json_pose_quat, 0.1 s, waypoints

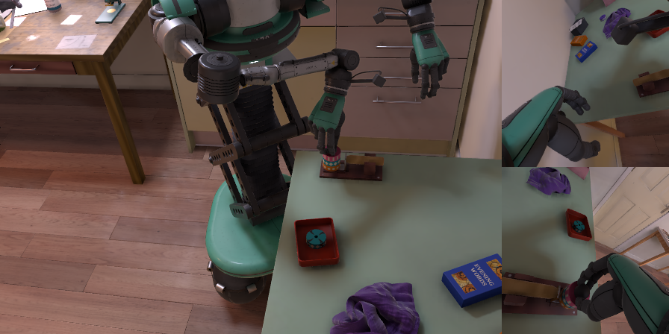R 415 44 83, 1 1 -100, 56 -83 0, 17, tips 14 31 124, 25 62 125, 6 63 125, -10 43 56, -22 42 51. L 426 300 180, 0 1 -100, -97 23 0, 54, tips 15 -12 124, 24 -81 126, 7 -81 125, -10 -40 66, -22 -39 60. Base. Camera 1336 -498 993, -70 24 -67, 41 91 -10
{"right": {"position": [0.415, 0.044, 0.083], "rotation": [0.002, -0.956, -0.294, -0.006], "gripper": 0.017, "thumb": [0.014, 0.031, 0.124], "index": [0.025, 0.062, 0.125], "middle": [0.006, 0.063, 0.125], "ring": [-0.010, 0.043, 0.056], "little": [-0.022, 0.042, 0.051]}, "left": {"position": [0.426, 0.300, 0.180], "rotation": [0.005, -0.619, 0.785, 0.003], "gripper": 0.054, "thumb": [0.015, -0.012, 0.124], "index": [0.024, -0.081, 0.126], "middle": [0.007, -0.081, 0.125], "ring": [-0.010, -0.040, 0.066], "little": [-0.022, -0.039, 0.060]}, "base": [0.000, 0.000, 0.000]}

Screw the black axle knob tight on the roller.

{"right": {"rotation": [0.003, -0.998, -0.058, -0.002], "gripper": 0.003, "thumb": [0.018, 0.058, 0.113], "index": [0.022, 0.048, 0.120], "middle": [0.006, 0.050, 0.119], "ring": [-0.010, 0.042, 0.056], "little": [-0.021, 0.041, 0.051]}, "left": {"position": [0.425, 0.299, 0.180], "rotation": [0.004, -0.615, 0.788, 0.000], "gripper": 0.053, "middle": [0.006, -0.081, 0.125], "little": [-0.021, -0.039, 0.060]}, "base": [0.001, 0.000, 0.000]}
